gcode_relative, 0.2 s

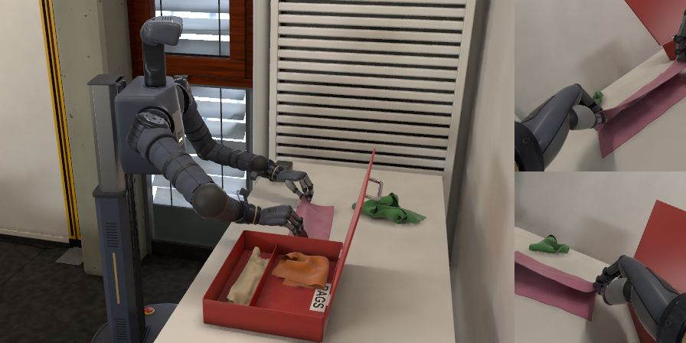R 515 -152 849, 63 23 -74, 77 -17 61, 0, tips 12 50 120, 21 51 125, 3 55 125, -13 50 122, -28 51 110. L 552 75 849, 55 -32 -77, -72 29 -63, 0, tips 15 -41 126, 17 -53 126, 3 -48 126, -13 -47 122, -28 -49 110. Base. Camera 482 -1882 1747, -5 92 -38, 100 6 0

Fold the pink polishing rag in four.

T1 G91 G1 X-10.4 Y1.6 Z-12.1 A-1.7 B-1.5 C-0.3 S0.0
T2 G91 G1 X-10.3 Y2.2 Z-11.9 A-0.4 B-1.7 C0.0 S0.6
